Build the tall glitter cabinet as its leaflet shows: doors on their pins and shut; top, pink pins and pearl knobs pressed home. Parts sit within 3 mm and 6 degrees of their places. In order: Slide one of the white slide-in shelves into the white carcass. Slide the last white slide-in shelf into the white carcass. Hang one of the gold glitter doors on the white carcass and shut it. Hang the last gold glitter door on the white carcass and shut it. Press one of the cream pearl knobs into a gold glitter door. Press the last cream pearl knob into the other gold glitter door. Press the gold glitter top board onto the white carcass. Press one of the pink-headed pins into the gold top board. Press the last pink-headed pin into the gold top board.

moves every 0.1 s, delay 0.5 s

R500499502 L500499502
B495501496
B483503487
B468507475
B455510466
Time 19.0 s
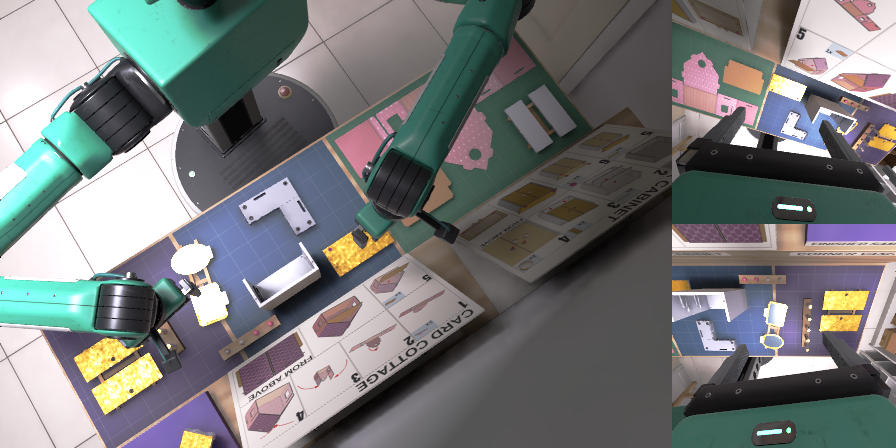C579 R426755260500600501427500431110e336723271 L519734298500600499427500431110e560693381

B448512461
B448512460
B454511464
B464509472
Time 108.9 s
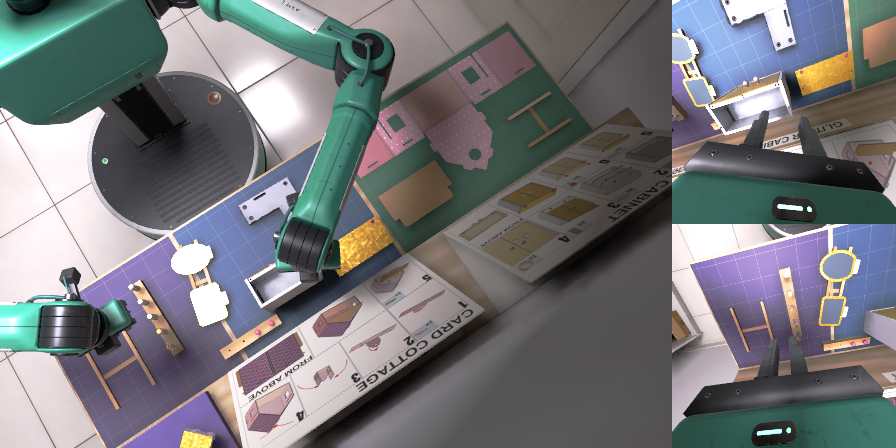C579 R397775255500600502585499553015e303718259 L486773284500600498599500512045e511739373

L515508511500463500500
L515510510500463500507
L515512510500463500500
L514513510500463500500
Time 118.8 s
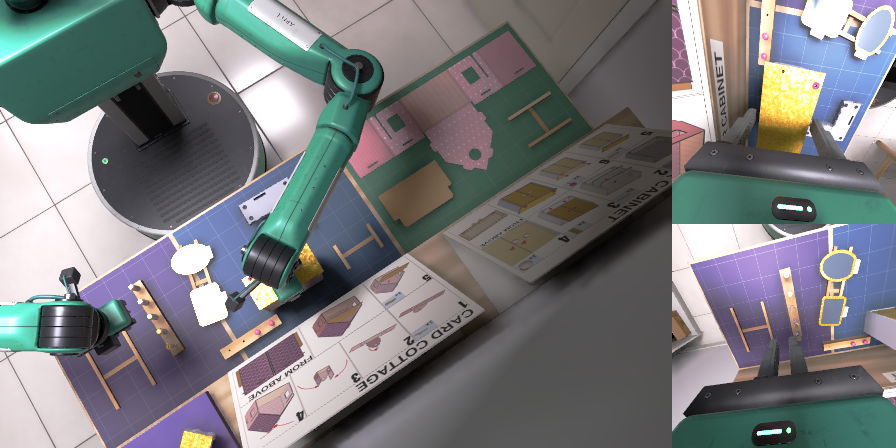C579 R397775255501600501585499553015e303716259 L471782279499600500448500585081e506743365

R464500479 L491495490500536497500
R475500486500500501500 L492499489501536497493
R488499493 L491501490501537497500
L491501490501537497493
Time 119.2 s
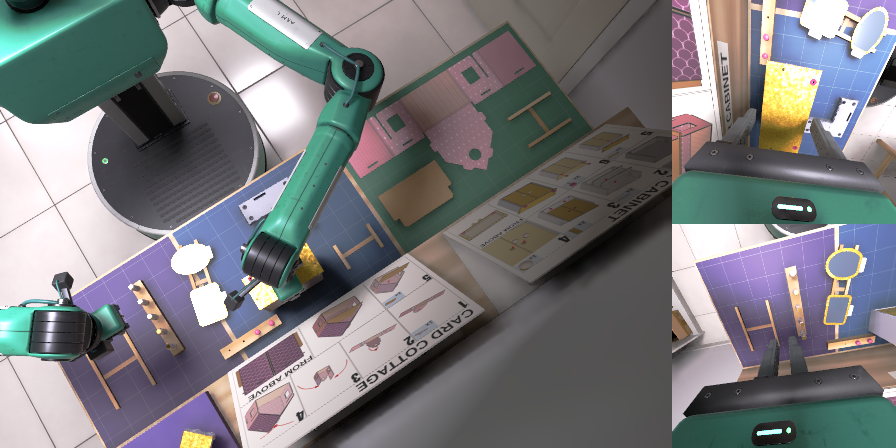C579 R393775252500600501585499553015e299717260 L471776279499600500450500586079e506740364

L491501490501537496500
L491501490501537496493
R500499502 L491501490502536496500
L491502490503537496493
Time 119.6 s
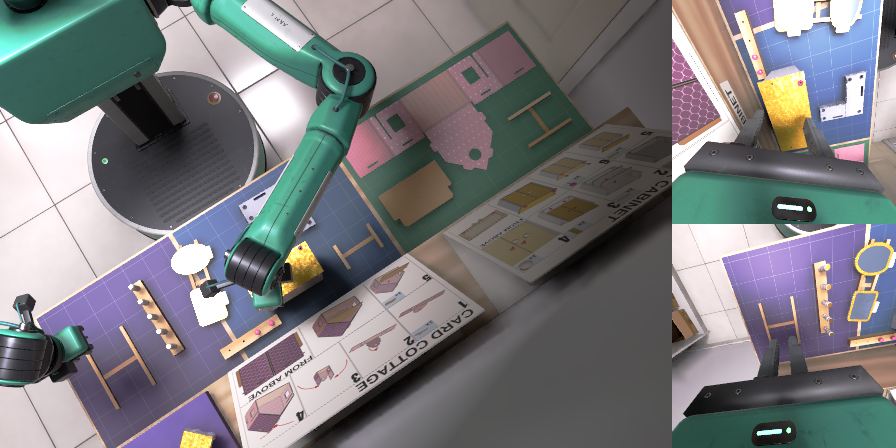C579 R379775243501600502585498553015e287720262 L468772275503600499488501599059e502737359

L491503490503537496500
L492503490503536496493
L492503490504536496500
L492504491505536496493
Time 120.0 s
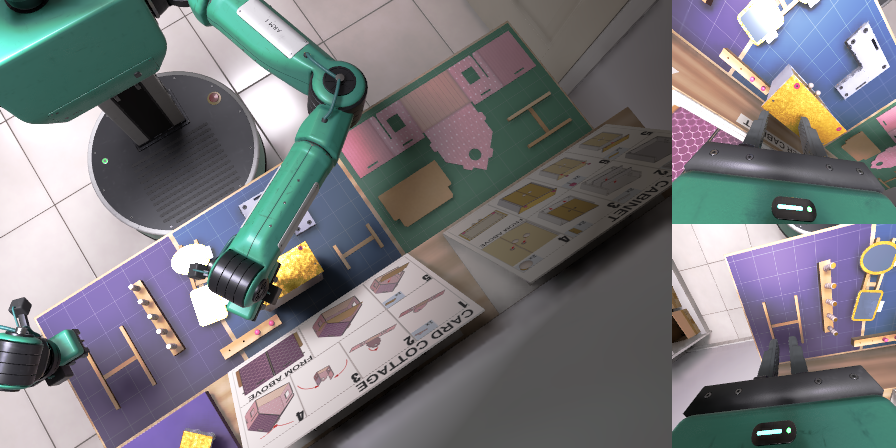C579 R377775242500600502585499553015e286720263 L464774270509600498547498588045e498735355

L492504491505536496500
L492504491505537496496
L493505491505536495500
L493505491506536495500
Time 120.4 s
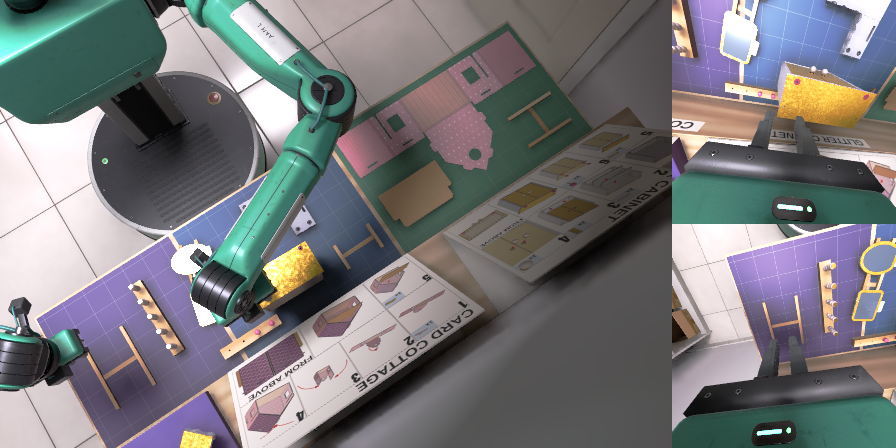C579 R377775242500600502585499553015e286720263 L460775265513599496585490551031e493734350

L493506491507536495500
L494507491507536495500
L494508492507535495500
L495508493508535496500
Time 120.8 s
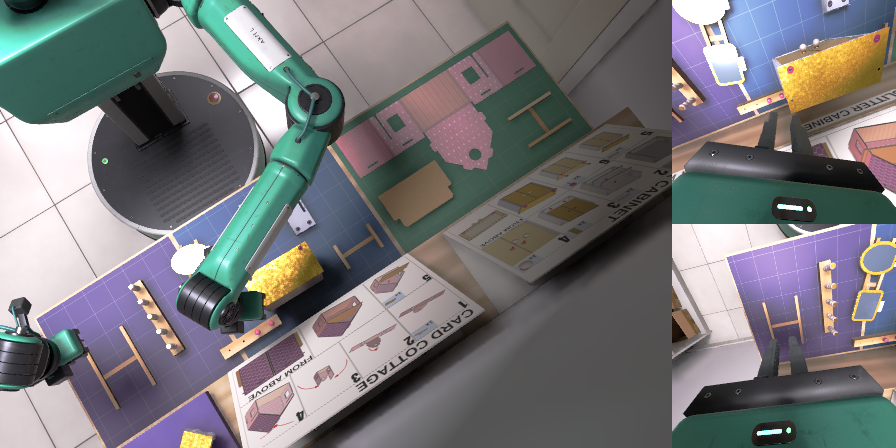C579 R377775242500600502585499553015e286720263 L456777260518598496598482499020e489733346

L495509493509536495500
L496511494509536495500
L497513494509535495500
L500517495509535495500
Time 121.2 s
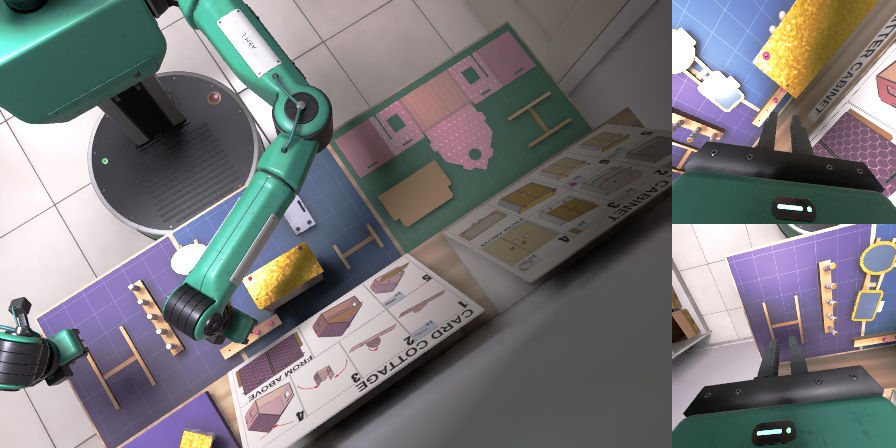C579 R377775242500600502585499553015e286720263 L454780256522597495586478454020e484732342

L503524498509535495500
L508530502510533494500
L511532504508525495500
L510529505505517497500
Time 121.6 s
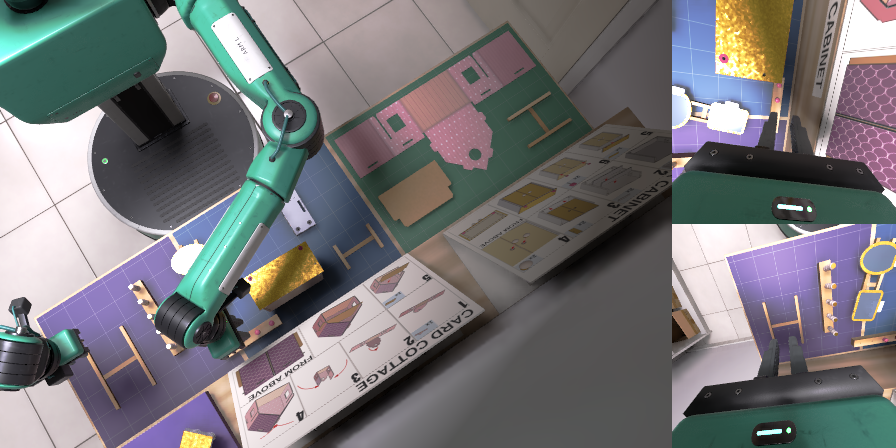C579 R377775242500600502585499553015e286720263 L451784252527596493543482412020e479732339

L506521505
L502510503500503500500
L501503502
hold
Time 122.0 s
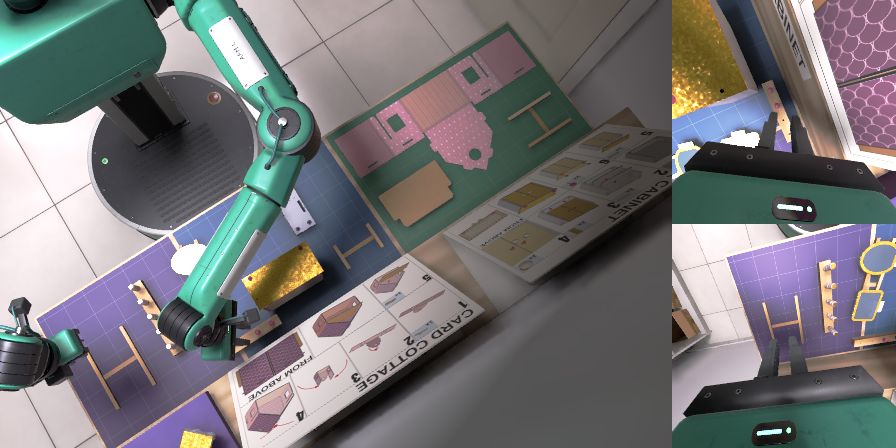C579 R377775242500600502585499553015e286720263 L453795250532595492494494400020e478735338

hold
L500499501
hold
hold
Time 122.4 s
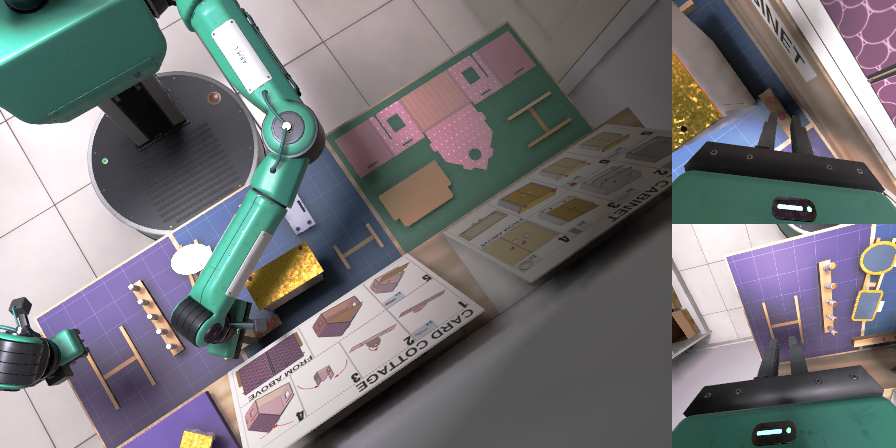C579 R377775242500600502585499553015e286720263 L455804251533594491478499402020e480739339

hold
hold
R501499502
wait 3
L501512502
L502523502
